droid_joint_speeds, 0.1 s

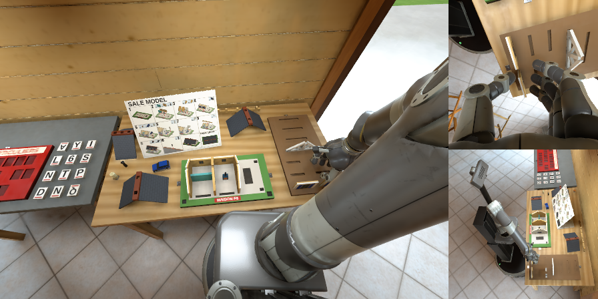R joints 53 6 12 135 -7 41 -45, 354 -235 166, 10 0 -100, 98 -16 10, 31, tips 0 -28 176, 30 26 178, 0 26 178, -30 26 178. Torso joints 769. Base. Head 1 57. Camera 10 158 811, 55 1 -83, 2 -100 0

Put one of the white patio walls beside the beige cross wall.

[0.35, 0.56, -0.09, -0.44, 0.04, -0.08, -1.12, 0.80, 0.000, 0.000, 0.000, 0.000, 0.000, 0.000, 0.000, 0.000, 0.000, 0.000, 0.000, 0.000, 0.000, 0.000, 0.000, 0.00, 0.00, 0.00]
